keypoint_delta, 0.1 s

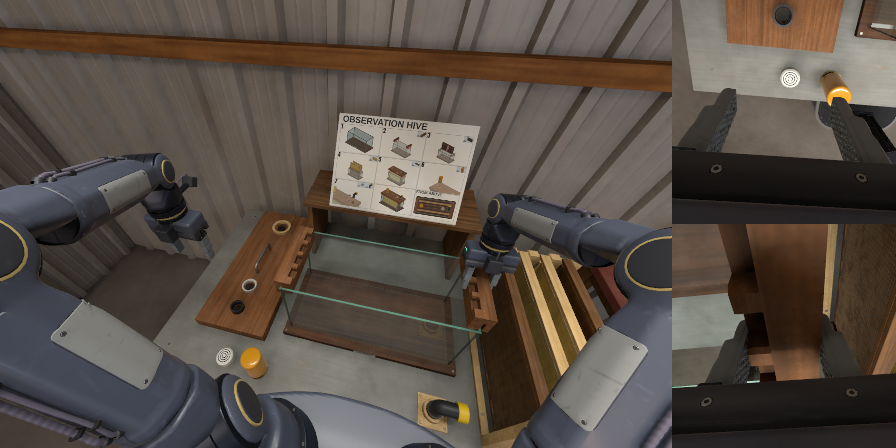R 367 588 362, -6 97 -25, 97 0 -24, 47. L -347 488 400, -1 100 0, 97 1 -23, 74. Base. Camera 891, 0 71 71, 100 0 0

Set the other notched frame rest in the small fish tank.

R500514500509500498490500503 L500500500 B500500500
